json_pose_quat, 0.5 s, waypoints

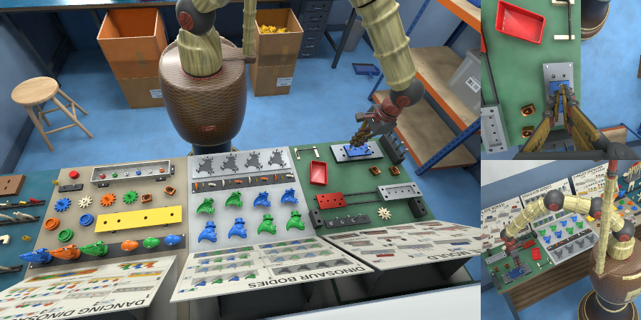R 373 572 88, -14 -2 -99, -99 1 14, 4. Base. Camera 879 27 800, -56 9 -83, 14 99 2
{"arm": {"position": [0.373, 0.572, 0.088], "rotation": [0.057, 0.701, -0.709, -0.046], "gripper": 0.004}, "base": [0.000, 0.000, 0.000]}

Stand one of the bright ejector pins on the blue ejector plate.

{"arm": {"position": [0.369, 0.571, 0.081], "rotation": [0.016, 0.706, -0.708, -0.004], "gripper": 0.000}}
